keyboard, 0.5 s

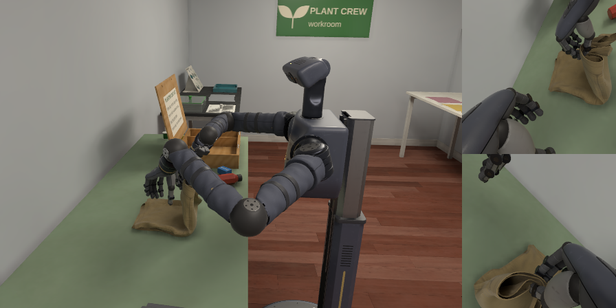R -175 597 1317, 3 100 0, -99 3 -12, 1, tips 16 41 123, 19 58 126, 3 56 126, -13 49 122, -28 50 109. L -211 545 1108, 0 100 0, 64 0 -77, 51, tips 15 -14 125, 21 -80 126, 4 -80 125, -12 -81 122, -28 -83 110. Base. Camera 1588, 1 33 94, 100 -2 0

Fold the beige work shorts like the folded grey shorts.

R> d4 r1 w35 e4 x1 L> a10 f1 w39 e4 B 0 0 3.5
